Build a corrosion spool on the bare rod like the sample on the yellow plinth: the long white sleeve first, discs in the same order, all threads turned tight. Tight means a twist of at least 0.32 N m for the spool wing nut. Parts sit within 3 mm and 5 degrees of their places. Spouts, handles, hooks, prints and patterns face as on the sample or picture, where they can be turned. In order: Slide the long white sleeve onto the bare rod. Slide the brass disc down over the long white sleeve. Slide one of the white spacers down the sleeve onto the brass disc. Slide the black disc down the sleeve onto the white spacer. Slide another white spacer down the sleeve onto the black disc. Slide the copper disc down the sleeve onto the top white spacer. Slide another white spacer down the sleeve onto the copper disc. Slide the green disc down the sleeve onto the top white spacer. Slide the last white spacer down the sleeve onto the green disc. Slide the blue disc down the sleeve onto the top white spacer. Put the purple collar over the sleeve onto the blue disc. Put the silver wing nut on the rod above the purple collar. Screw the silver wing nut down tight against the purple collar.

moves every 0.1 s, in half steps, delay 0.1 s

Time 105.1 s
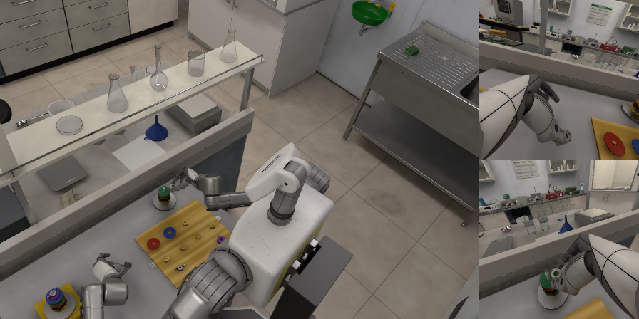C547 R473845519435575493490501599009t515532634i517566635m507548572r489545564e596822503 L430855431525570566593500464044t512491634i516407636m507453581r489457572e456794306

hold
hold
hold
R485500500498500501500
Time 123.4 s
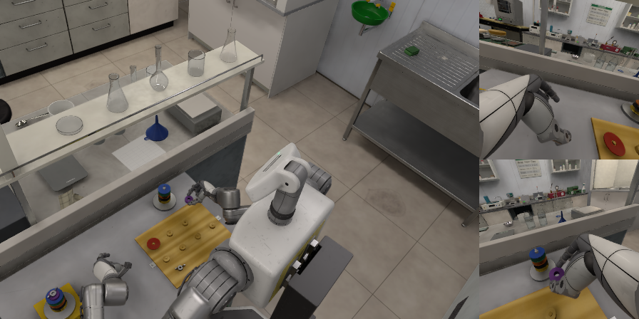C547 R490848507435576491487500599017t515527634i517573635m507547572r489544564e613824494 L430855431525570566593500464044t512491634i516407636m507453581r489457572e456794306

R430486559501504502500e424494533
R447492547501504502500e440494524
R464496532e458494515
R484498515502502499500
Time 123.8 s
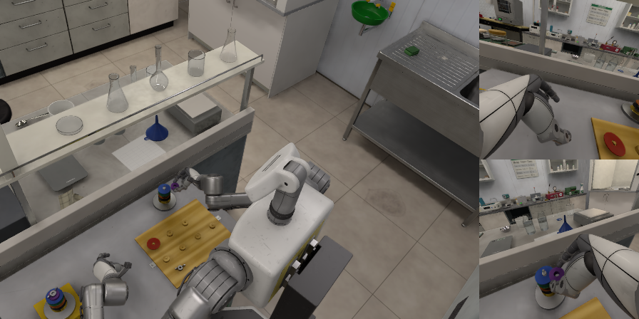C547 R476845519435575493490501599017t515527634i517573635m507547572r489544564e597823501 L430855431525570566593500464044t512491634i516407636m507453581r489457572e456794306

hold
hold
hold
R487502498
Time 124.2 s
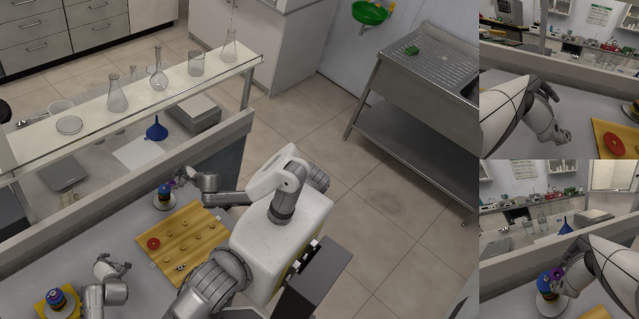C547 R472845522435576494491500600017t515527634i517573635m507547572r489544564e594823502 L430854431525570566593500464044t512491634i516407636m507453581r489457572e456794306

R470506498501500502500
R463506496
R470508497
R482510497
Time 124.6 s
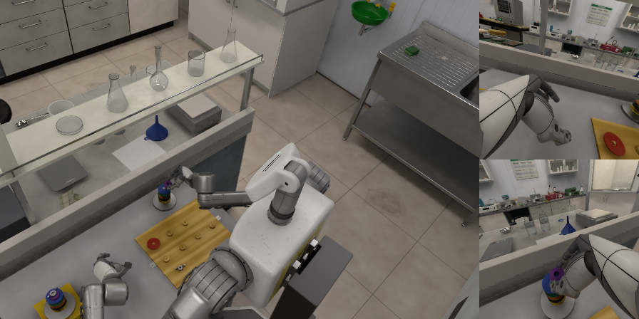C547 R467846521434575494491500600017t515527634i517573635m507547572r489544564e589824501 L430855431525570566593500464044t512491634i516407636m507453581r489457572e456794306

R496514499
R502516499
R504514499e501500502
R504514499
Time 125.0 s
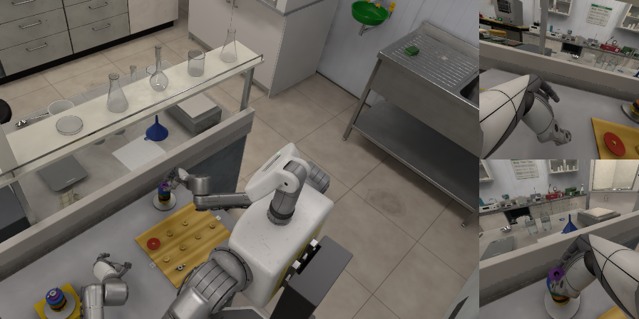C547 R464849521434575495491499600017t515527634i517573635m507547572r489544564e587824499 L430855431525570566593500464044t512491634i516407636m507453581r489457572e456794306

R502514501t500504499i500496499
Rt500501500i500499500
R502500499t500499500i500501500
hold
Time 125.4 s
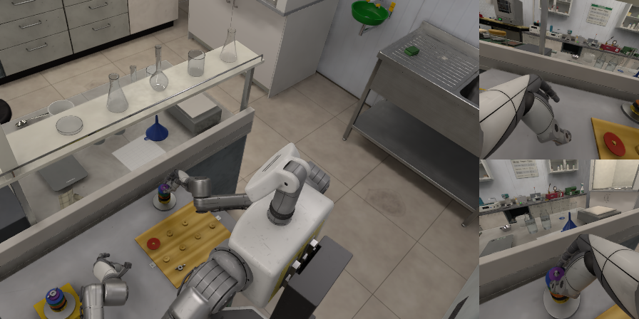C547 R464852521434575495491499600017t515526634i516573635m507547572r489544564e587825499 L430855431525570566593500464044t512491634i516407636m507453581r489457572e456794306

Rt500499500i500501500
Rt500499500i500501500
Rt499497500i500503500
Ri500503500m500500501r500500501
Ri500503500m500500504r500499504
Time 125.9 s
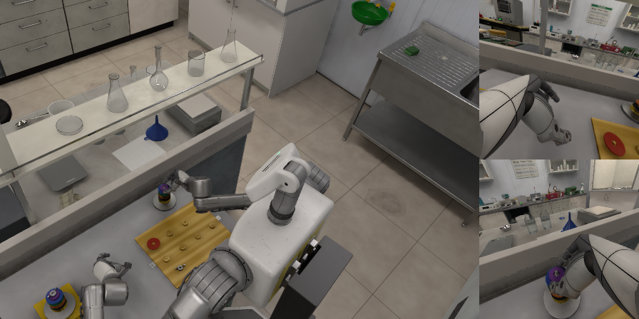C547 R464852521434575495491499600022t514523634i517577636m507547572r489544564e587825499 L430855431525570566593500464044t512491634i516407636m507453581r489457572e456794306

Rm500500506r500499505
Rm500500505r500499505
Rm500500503r500500503
Rm500500502r500500502
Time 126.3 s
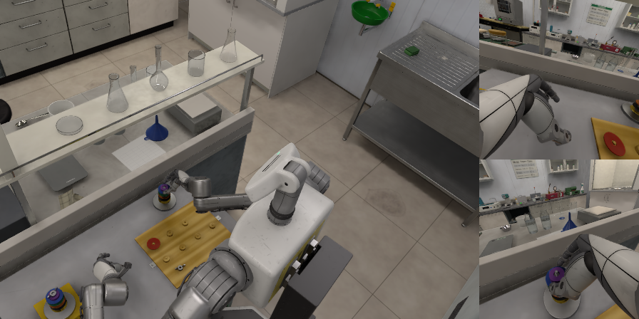C547 R464852521434575495491499600024t514522634i517579636m507547579r489543570e587825499 L430855431525570566593500464044t512491634i516407636m507453581r489457572e456794306

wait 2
R515484502
R532468501t500501500i499498500
R546456494t501504500i500494500
R553452482500498500500e541492511
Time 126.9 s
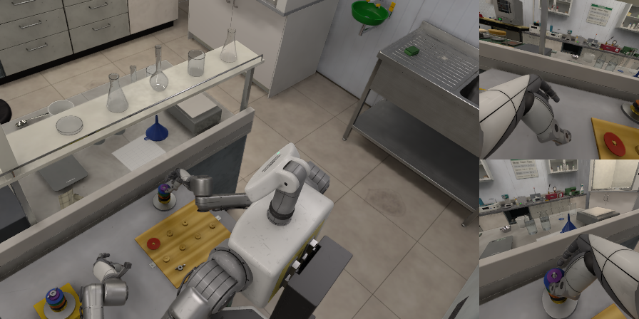C547 R467849521434575495491499600024t514522634i516579636m507547580r489543571e590824500 L430855431525570566593500464044t512491634i516407636m507453581r489457572e456794306

R547470448501496496500t501504501e529500498
R534494417503492489500t500501500i500497499e510510478
R523510397506490484500t500505499i500494499m500500498r500501498e495518468
R518516392507488481500t500501500i499500500m500500501r500500501e484518467
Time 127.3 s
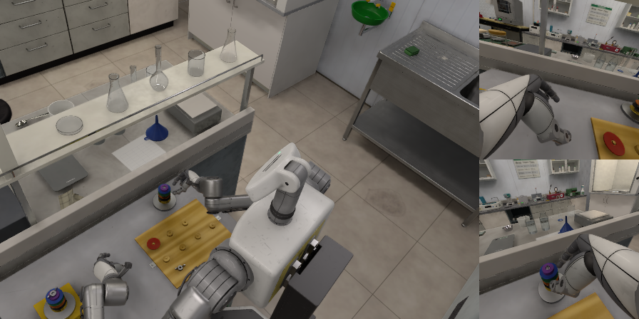C547 R476843511437578493488499599017t515527634i517573635m507547580r489543571e596825498 L430854431525570566593500464044t512491634i516407636m507453581r489457572e456794306

R518518392508484477500r500500501e476516470
R517516395508482472500i500503500e467514472
R516516399508480471500i500501500e458512473
R515516404508480471500e455512474
